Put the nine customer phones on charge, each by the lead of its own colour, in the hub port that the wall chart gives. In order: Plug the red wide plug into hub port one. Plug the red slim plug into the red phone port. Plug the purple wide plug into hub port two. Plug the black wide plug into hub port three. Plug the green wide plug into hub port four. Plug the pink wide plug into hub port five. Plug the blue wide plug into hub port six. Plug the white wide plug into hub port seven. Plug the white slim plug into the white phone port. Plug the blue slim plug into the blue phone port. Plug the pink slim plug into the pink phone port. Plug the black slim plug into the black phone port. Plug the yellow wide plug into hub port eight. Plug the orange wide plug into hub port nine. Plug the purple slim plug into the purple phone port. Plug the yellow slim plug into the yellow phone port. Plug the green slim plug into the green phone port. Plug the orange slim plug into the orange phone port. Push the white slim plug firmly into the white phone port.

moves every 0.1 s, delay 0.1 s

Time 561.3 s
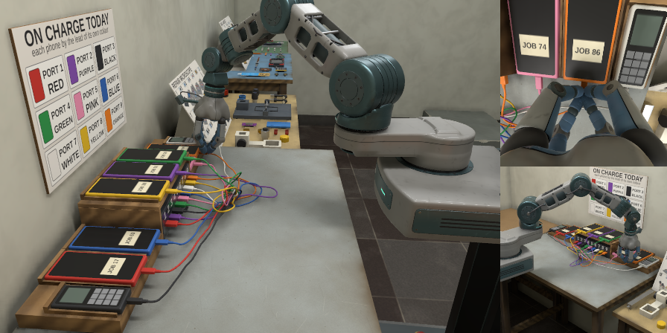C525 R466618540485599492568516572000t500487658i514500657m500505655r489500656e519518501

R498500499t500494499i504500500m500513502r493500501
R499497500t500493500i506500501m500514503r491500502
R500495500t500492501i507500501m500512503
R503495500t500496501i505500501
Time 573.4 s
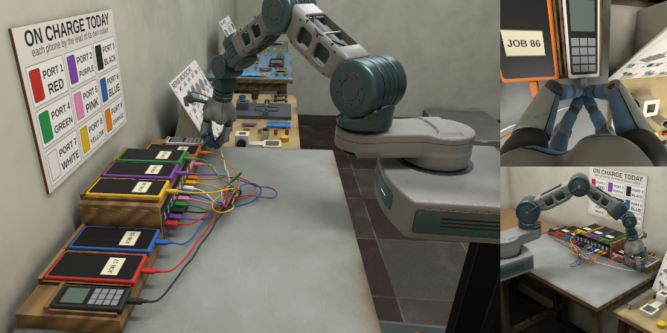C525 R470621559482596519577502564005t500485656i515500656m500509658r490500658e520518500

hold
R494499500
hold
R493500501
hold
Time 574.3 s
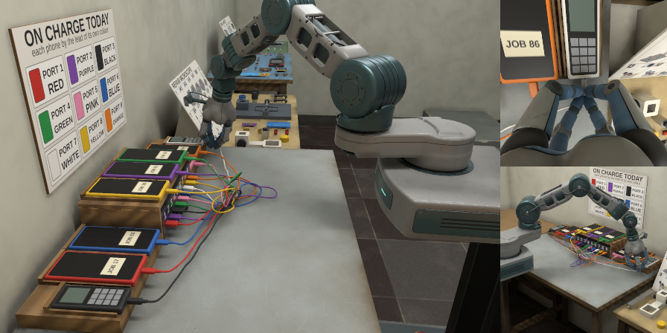C525 R470621559482597519577501564005t500485656i515500656m500509658r490500658e520518500

hold
R491498499500500499500
R491497500500500495500
R491497500500499494500
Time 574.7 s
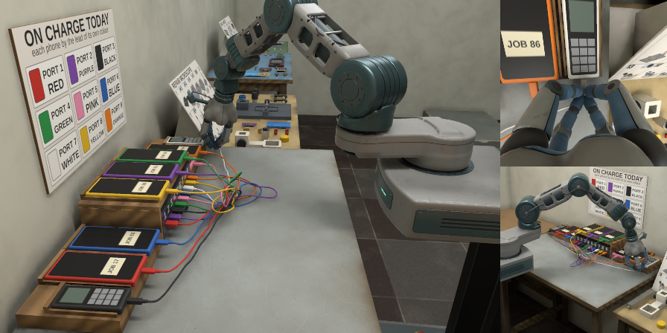C525 R470621559480596519577503564005t500485656i515500656m500509658r490500658e520518501

hold
R492500500501499503500
R493500500501499505500
R492500500
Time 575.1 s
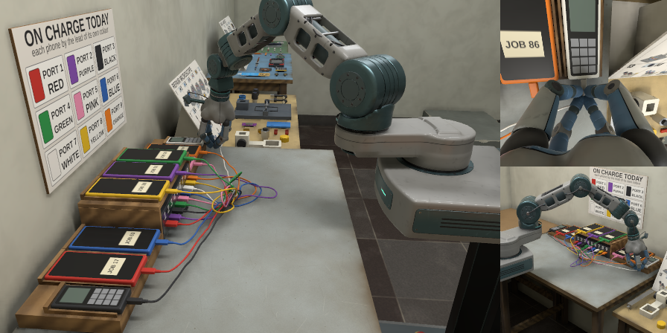C525 R470621559485597519577500564005t500485656i515500656m500509658r490500658e519519500

hold
hold
R498500500500500501500
R497500499500500502500i468500477m500463470
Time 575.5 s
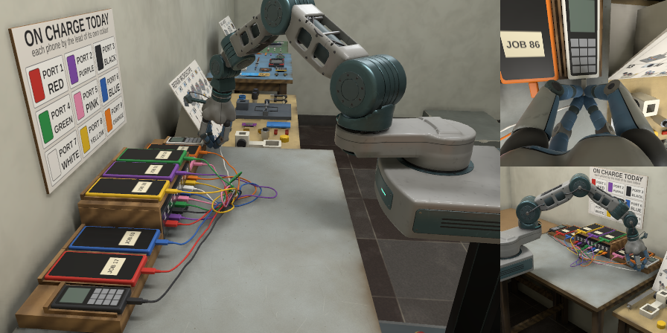C525 R470621559483597519577501564005t500485656i515500656m500509658r490500658e519518501

Rt500517490i476500484m500473479r527500480
R497500499501499501500t500505497i492500496m500493493r507500493
Rt500495501i504500501m500509499r491500499
Rt500494501i506500502m500511500r489500500
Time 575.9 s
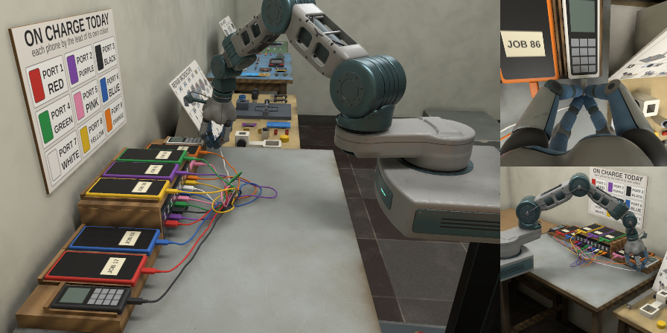C525 R470621559482596519577502564007t500484657i516500656m500511657r489500657e520518500

R498499499t500494501m500511500r489500501
R500499499i505500501r491500500
R503496499t500499500i502500500m500502500r494500500
R504492499t500501500i500500499
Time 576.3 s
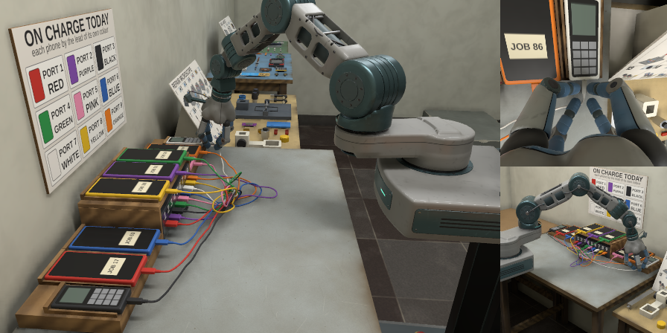C525 R469620558481596520577502564025t500478658i522500658m500522657r478500657e520517500

R504488499i499500500
R504485498i499500500m500499500r500500501
R505481497r503500500
R506480496
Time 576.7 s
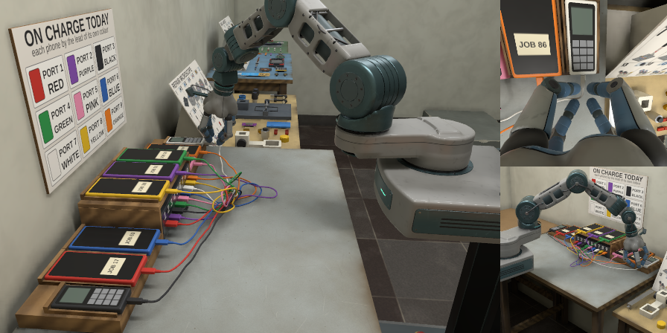C525 R471615558481596520577502564023t500479657i521500657m500521657r476500657e522514498

R504487497r503500500
R502496499
hold
hold
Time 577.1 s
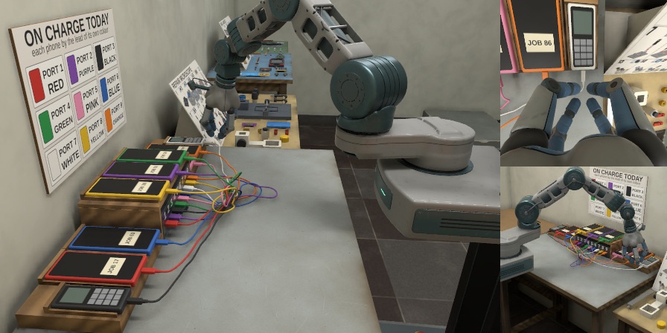C525 R473610557481596519577502564022t500479657i521500657m500521657r479500657e524510496

R507489497t500494500i506500500m500506500r494500500
R516479493499500500500t500482500i518500500m500518500r482500500
R525471488498500500500t500482500i518500500m500518500r482500500
R530469485495499499500
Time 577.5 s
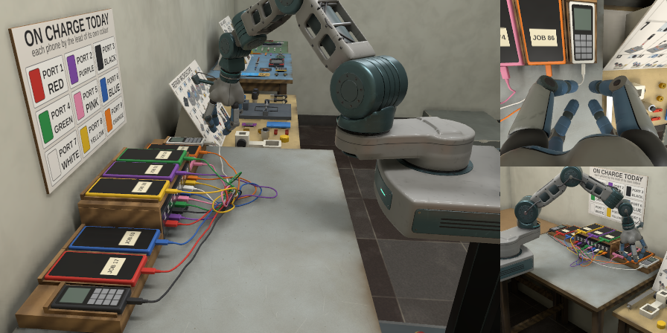C525 R477604555481596519577502564042t500469658i530500658m500530658r470500658e527507494

R533469482492498498500
R536471480489498497500
R537473478487498497500
R537474477486498497500
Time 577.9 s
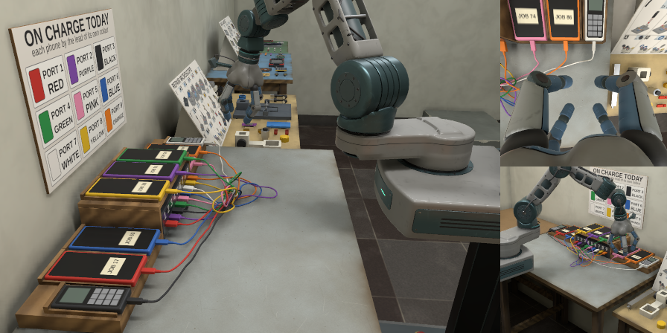C525 R492591546483598507575508565060t500461658i539500657m500539657r461500658e537497488

R538474478486498497500
R538475478486498497500
R536476479486498497500
R532478481487499497500
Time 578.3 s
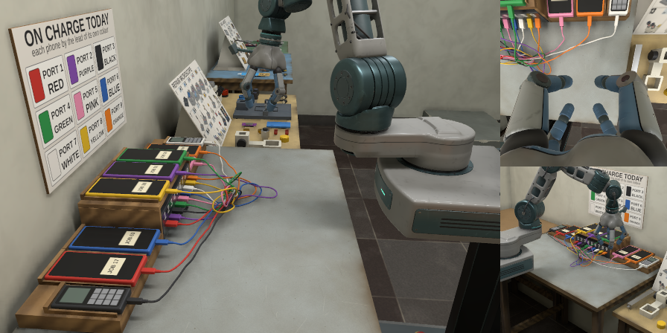C525 R508580536487598488574518565060t500460658i539500657m500539657r460500658e545491485

R526483485489499498500
R519488489492499498500
R511494494
hold
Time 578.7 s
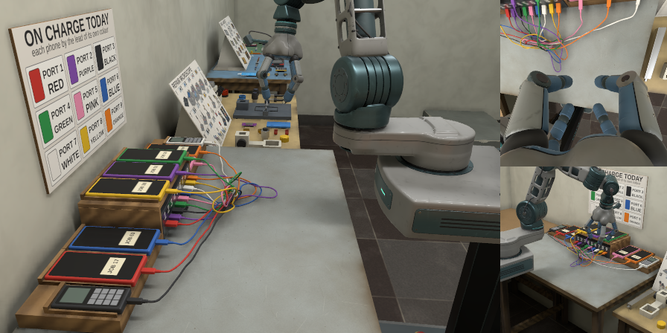C525 R518573530490597476574524563060t500460658i539500657m500539657r460500658e551488484

hold
R500500500499500500500
hold
hold
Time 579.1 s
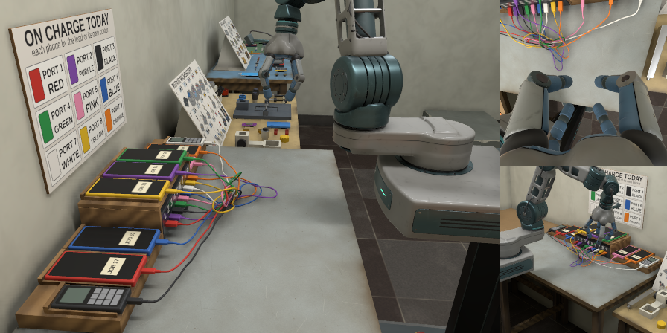C525 R518573529490596475574524563060t500460658i539500657m500539657r460500658e551488485

hold
hold
R499500500
hold
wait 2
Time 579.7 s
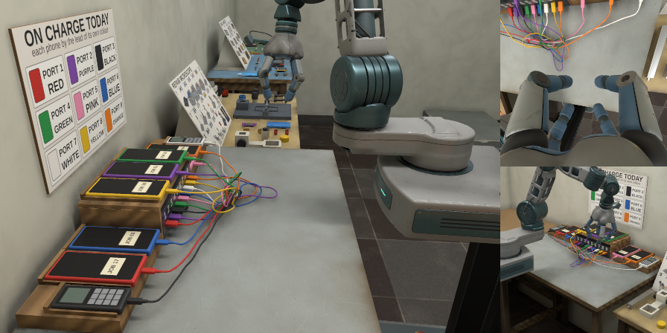C525 R518573529490596475574524563060t500460658i539500657m500539657r460500658e551488485

hold
hold
hold
hold
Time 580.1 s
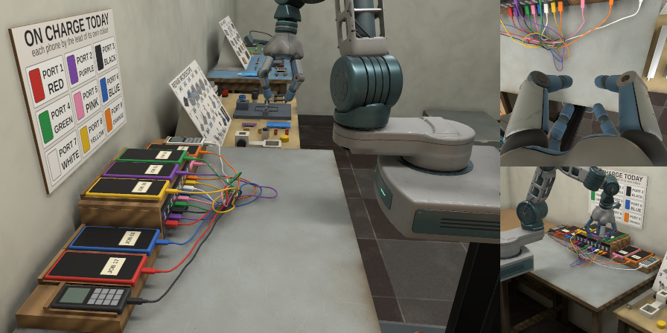C525 R518573529490596475574524563060t500460658i539500657m500539657r460500658e551488485

hold
hold
hold
hold
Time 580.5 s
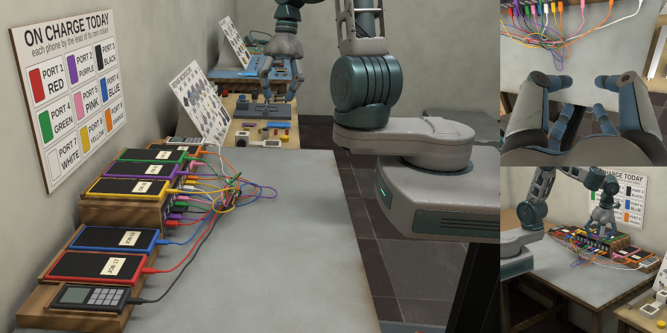C525 R518573529490596475574524563060t500460658i539500657m500539657r460500658e551488485

done
